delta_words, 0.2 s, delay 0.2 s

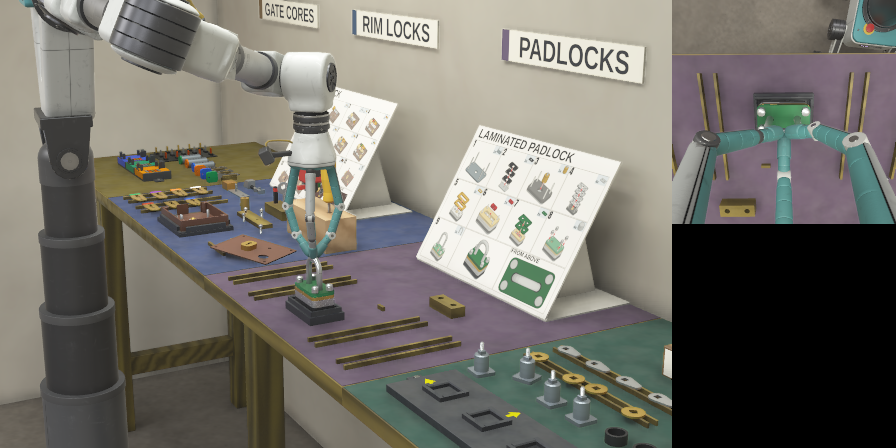R -42 515 1717, 0 100 0, 7 0 100, 0, tips 0 -7 200, 6 4 200, -4 3 200. Base. Camera 628, 0 26 96, 100 1 0

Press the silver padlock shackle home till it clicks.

R left 2 down 13 tipaway 0 close 1t500507497i490495496m511494495 B500500500
